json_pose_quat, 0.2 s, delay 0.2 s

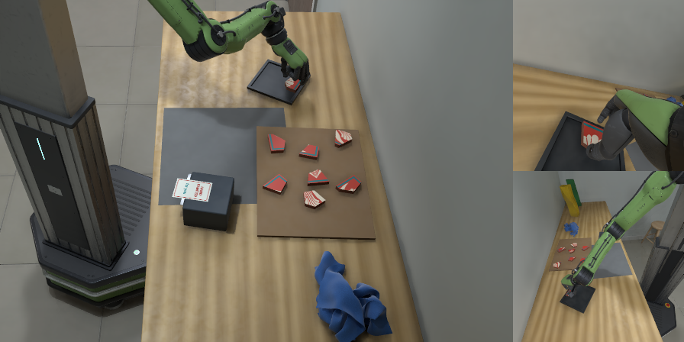R 367 -553 40, 4 -4 -100, -24 -97 3, 28, tips 14 17 125, 15 77 125, 6 43 73, -10 40 65. Base. Camera -972 -904 1231, 61 20 -77, 38 -92 6
{"arm": {"position": [0.367, -0.553, 0.040], "rotation": [0.017, 0.992, -0.123, 0.020], "gripper": 0.028, "thumb": [0.014, 0.017, 0.125], "index": [0.015, 0.077, 0.125], "middle": [0.006, 0.043, 0.073], "ring": [-0.010, 0.040, 0.065]}, "base": [0.000, 0.000, 0.000]}

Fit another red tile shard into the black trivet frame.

{"arm": {"position": [0.367, -0.553, 0.056], "rotation": [0.025, 0.992, -0.123, 0.013], "gripper": 0.029, "thumb": [0.015, 0.017, 0.125], "ring": [-0.010, 0.040, 0.066]}}
